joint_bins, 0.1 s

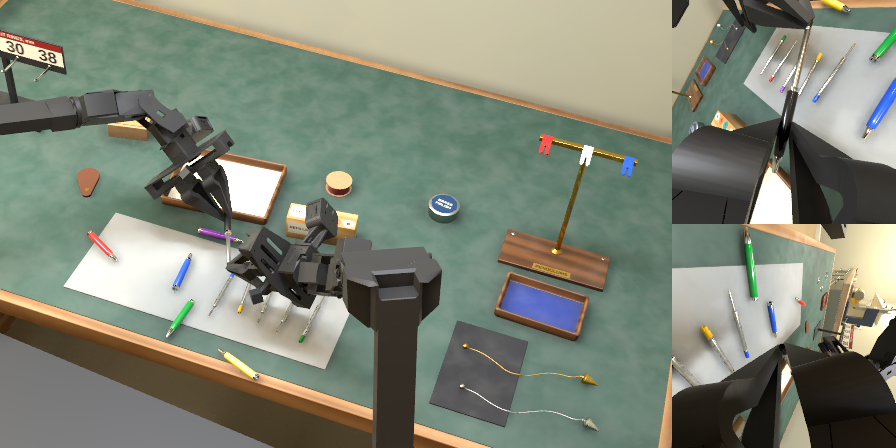R joints 32 22 118 102 42 -64, 396 -103 85, 15 86 -48, -25 51 82, 5. L joints 39 56 45 46 61 41, 489 -38 81, -11 -72 -68, -38 66 -65, 9. Camera -502 -581 1220, 66 24 -72, 40 -91 6

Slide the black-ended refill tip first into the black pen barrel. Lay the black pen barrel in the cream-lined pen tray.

128 128 128 128 129 130 1 129 128 128 128 129 131 19
